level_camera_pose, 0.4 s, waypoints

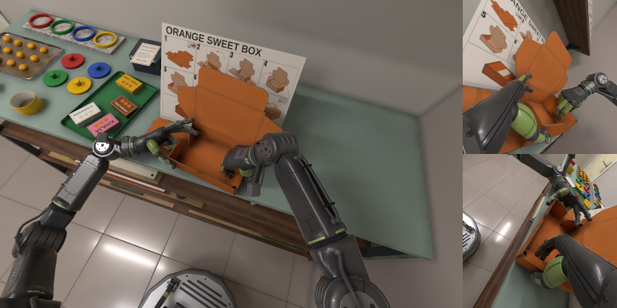R 61 609 242, 17 98 -7, -89 18 41, 29, tips 15 27 124, 23 70 125, 6 71 125, -10 41 63, -22 40 57. L -114 582 309, 87 12 -48, -49 21 -84, 96, tips 7 3 123, 27 -143 97, 0 -121 125, -10 -37 59, -21 -38 54. Base. Camera 1510, 6 89 46, 100 -6 0
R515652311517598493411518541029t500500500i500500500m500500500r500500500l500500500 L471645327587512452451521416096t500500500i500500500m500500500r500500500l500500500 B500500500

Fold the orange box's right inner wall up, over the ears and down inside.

R515652311517598493410518541011t501513497i499493499m500494499r500500499 L471645327587512452451520415096t500503500i500497498l501500500
